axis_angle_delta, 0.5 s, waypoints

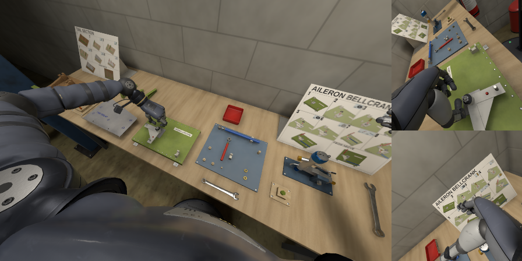R 462 -384 359, 58 69 -43, 63 -72 -29, 96, tips 15 -12 123, 21 106 124, 4 106 125, -13 107 122, -28 104 102. L 447 318 74, -1 0 -100, 4 100 0, 10, tips 18 -29 106, 17 -65 108, 7 -43 74, -10 -40 66, -22 -39 60. Base. Head 17 56. Camera 119 21 612, 54 16 -83, 29 -96 0

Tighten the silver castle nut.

right position: 0.0 0.0 0.0
left position: -0.6 0.7 -1.7; rotation: 0.02 -0.04 1.00 7.9; gripper: 1.0; thumb: 0.0 0.0 0.0; index: 0.0 0.0 0.0; middle: 0.0 0.0 0.0; ring: 0.0 0.0 0.0; little: 0.0 0.0 0.0
base: 0.0 0.0 0.0
